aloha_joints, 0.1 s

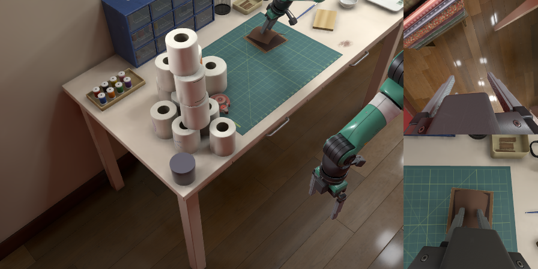R joints 86 15 49 2 -40 -5, 37 -607 808, 5 -40 -91, -99 -13 0, 30. L joints 0 50 3 0 -53 0, 421 200 866, 0 0 -100, 0 -100 0, 80. Torso joints 530. Base. Camera 977 593 1923, -28 -58 -77, -87 50 -5
[0.000, 0.873, 0.053, 0.000, -0.928, 0.000, 1.00, 1.495, 0.270, 0.850, 0.037, -0.701, -0.080, 0.37, 0.530, 0.000, 0.000, 0.000]

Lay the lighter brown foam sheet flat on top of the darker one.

[0.000, 0.873, 0.052, 0.000, -0.927, 0.000, 1.00, 1.495, 0.290, 0.786, 0.039, -0.657, -0.082, 0.37, 0.530, 0.000, 0.000, 0.000]
